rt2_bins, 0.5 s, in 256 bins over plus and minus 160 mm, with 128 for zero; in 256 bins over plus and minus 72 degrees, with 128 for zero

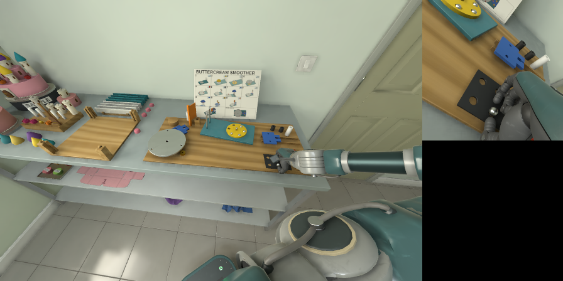R 295 -486 9, 3 -2 -100, 82 -57 4, 13, tips 17 27 106, 17 67 108, 7 43 74, -10 40 66, -21 39 60. Base. Head -29 46. Camera 121 -44 554, 61 -33 -72, -48 -88 0

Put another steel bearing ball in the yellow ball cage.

0 128 128 128 128 128 128 242 129 132 128 128 122 128 128 128 128 128 128 128 128 128 128 128 128 128 128 128
